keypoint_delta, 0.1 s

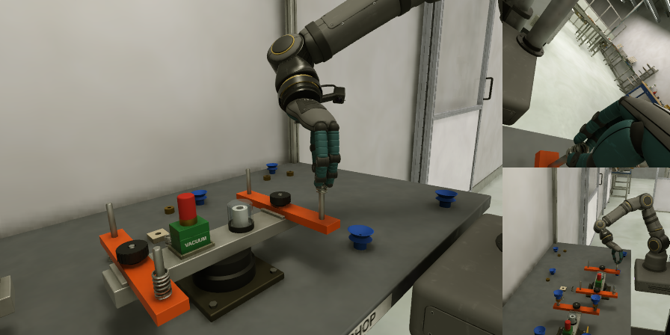R 90 110 374, 1 99 -17, 6 -17 -98, 10, tips 13 27 104, 17 49 105, 3 50 105. Base. Camera 247, -1 23 97, 100 6 0

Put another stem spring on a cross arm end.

R500517500501499495500500504t500501500i500499499m500499499
